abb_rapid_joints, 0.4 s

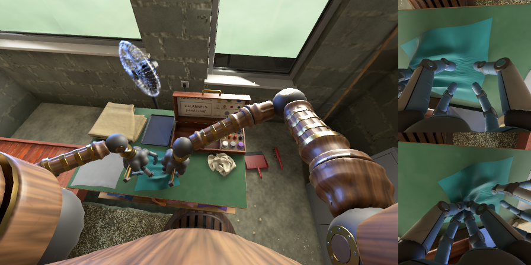R joints 11 72 -118 118 50 -60 78, 368 172 906, 1 31 -95, 75 63 21, 0, tips 0 -12 179, 10 -2 181, -1 6 182, -14 1 180. L joints 91 69 -129 130 54 -70 3, 376 312 875, 0 -17 -99, -68 72 -12, 63, tips 0 42 179, 41 0 179, 0 -41 179, -41 0 179. Torso joints 477. Camera 102 6 1708, 53 4 -85, 7 -100 0
T_ROB_R: MoveAbsJ [11.3,72.1,-118.2,118.2,50.3,-59.9,77.6], vmax, fine, tool0;
T_ROB_R: g_MoveTo 0.0;
T_ROB_R: Set_thumb [0.0,-12.2,179.5];
T_ROB_R: Set_index [10.3,-2.1,181.2];
T_ROB_R: Set_middle [-0.9,5.9,182.0];
T_ROB_R: Set_ring [-13.8,0.9,179.7];
T_ROB_L: MoveAbsJ [91.4,68.8,-129.0,130.3,54.3,-70.2,2.6], vmax, fine, tool0;
T_ROB_L: g_MoveTo 63.1;
T_ROB_L: Set_thumb [0.0,42.0,178.9];
T_ROB_L: Set_index [41.0,-0.3,178.7];
T_ROB_L: Set_middle [0.0,-40.7,178.7];
T_ROB_L: Set_ring [-41.0,-0.3,178.5];
Set_torso [477.1];

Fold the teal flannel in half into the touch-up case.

T_ROB_R: MoveAbsJ [11.3,72.0,-118.2,118.1,50.2,-59.9,77.5], vmax, fine, tool0;
T_ROB_R: Set_thumb [0.0,0.6,172.3];
T_ROB_R: Set_index [-11.5,0.2,168.0];
T_ROB_R: Set_middle [-0.1,-16.3,170.3];
T_ROB_R: Set_ring [4.5,0.3,169.4];
T_ROB_L: MoveAbsJ [91.2,68.8,-129.0,130.2,54.2,-70.4,2.7], vmax, fine, tool0;
T_ROB_L: g_MoveTo 74.7;
T_ROB_L: Set_thumb [0.0,46.7,178.8];
T_ROB_L: Set_index [47.4,-0.3,178.7];
T_ROB_L: Set_middle [0.0,-47.3,178.7];
T_ROB_L: Set_ring [-47.4,-0.3,178.6];
